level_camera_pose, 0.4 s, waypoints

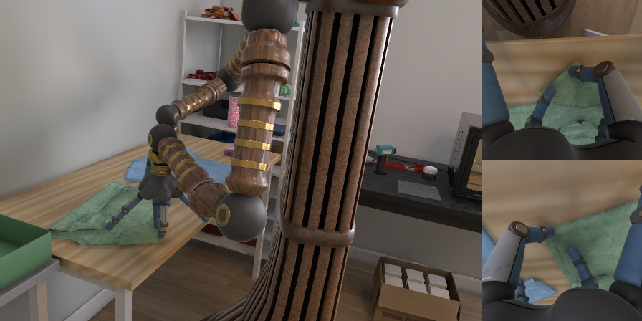R -222 621 1430, 0 100 0, -97 0 -24, 42, tips 0 -31 179, 146 0 158, 0 31 179, -145 0 158. L -191 620 1147, 0 100 0, 35 0 -94, 42, tips 0 31 179, 146 0 158, 0 -31 179, -146 0 158. Base. Camera 1427, 3 32 95, 100 -9 0
R444655608500600500403500476042t500500500i500500500m500500500r500500500 L452655537500600500535500406042t500500500i500500500m500500500r500500500 B500500500

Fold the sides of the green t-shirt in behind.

R444657607500600500403500476042i499500501 L451657538500600500535500406042i501500500
